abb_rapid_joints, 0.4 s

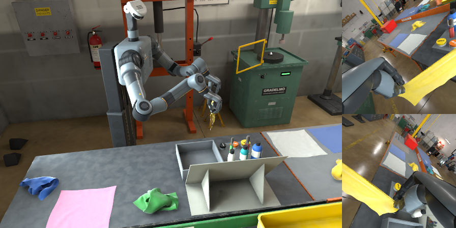R joints 21 53 -35 124 25 -78 56, 546 -194 1059, 1 0 -100, 100 -2 1, 0, tips 15 36 124, 24 48 124, 6 50 124, -14 43 56. L joints 30 26 -45 113 10 -91 57, 549 46 1060, 1 0 -100, -100 2 -1, 0, tips 17 -36 124, 24 -53 125, 6 -50 125, -14 -43 56. Torso joints 799. Base. Camera 495 -1489 1782, -14 85 -50, 99 14 -4
T_ROB_R: MoveAbsJ [20.7,52.9,-35.5,123.8,25.2,-78.3,56.2], vmax, fine, tool0;
T_ROB_R: g_MoveTo 0.0;
T_ROB_R: Set_thumb [14.5,35.7,124.1];
T_ROB_R: Set_index [23.5,47.7,124.0];
T_ROB_R: Set_middle [5.6,50.1,124.3];
T_ROB_R: Set_ring [-13.6,42.7,56.3];
T_ROB_L: MoveAbsJ [30.4,26.3,-45.3,113.5,10.3,-90.8,57.0], vmax, fine, tool0;
T_ROB_L: g_MoveTo 0.0;
T_ROB_L: Set_thumb [16.7,-36.4,124.4];
T_ROB_L: Set_index [24.0,-52.5,125.0];
T_ROB_L: Set_middle [5.6,-50.0,125.1];
T_ROB_L: Set_ring [-13.5,-42.6,56.1];
Set_torso [799.0];
Set_base [0.0,0.0,0.0];

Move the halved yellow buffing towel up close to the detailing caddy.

T_ROB_R: MoveAbsJ [20.2,53.3,-35.1,124.1,25.3,-78.1,56.1], vmax, fine, tool0;
T_ROB_R: Set_thumb [19.8,65.3,111.3];
T_ROB_R: Set_index [22.5,33.8,117.9];
T_ROB_R: Set_middle [5.6,38.4,117.7];
T_ROB_R: Set_ring [-13.4,42.3,56.7];
T_ROB_L: MoveAbsJ [30.4,26.2,-45.4,113.4,10.1,-90.9,57.0], vmax, fine, tool0;
T_ROB_L: Set_thumb [19.8,-65.8,111.5];
T_ROB_L: Set_index [22.9,-38.5,118.9];
T_ROB_L: Set_middle [5.6,-36.2,117.1];
T_ROB_L: Set_ring [-13.4,-42.6,56.0];
Set_base [6.4,-0.4,-7.9];
